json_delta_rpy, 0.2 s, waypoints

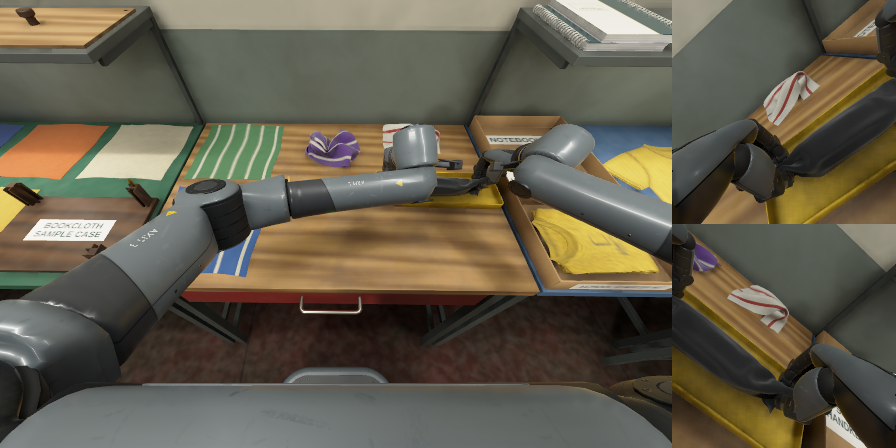R 591 -380 817, 0 0 -100, 100 -2 0, 0, tips 18 42 122, 25 59 124, 6 56 124, -14 43 57. L 598 -161 819, 1 0 -100, -100 3 -1, 1, tips 18 -41 122, 25 -58 124, 6 -57 123, -14 -43 56. Base. Head 0 55. Camera 123 0 1305, 57 0 -82, 0 -100 0

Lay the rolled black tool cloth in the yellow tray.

{"right": {"position": {"x": 4.2, "y": -0.2, "z": -6.3}, "rotation": {"roll": 0.0, "pitch": -0.1, "yaw": 0.0}, "thumb": {"thumb_x": 0.8, "thumb_y": 7.9, "thumb_z": -3.0}, "index": {"index_x": 0.0, "index_y": -6.1, "index_z": -2.0}, "middle": {"middle_x": 0.0, "middle_y": -3.3, "middle_z": -2.3}, "ring": {"ring_x": 0.2, "ring_y": -0.6, "ring_z": 0.5}}, "left": {"position": {"x": 4.2, "y": 0.8, "z": -6.2}, "rotation": {"roll": 0.0, "pitch": -0.1, "yaw": 0.1}, "grip": 0.00, "thumb": {"thumb_x": 0.8, "thumb_y": -7.9, "thumb_z": -2.9}, "index": {"index_x": 0.0, "index_y": 5.5, "index_z": -1.9}, "middle": {"middle_x": 0.0, "middle_y": 3.1, "middle_z": -1.0}, "ring": {"ring_x": 0.1, "ring_y": 0.0, "ring_z": -0.1}}}
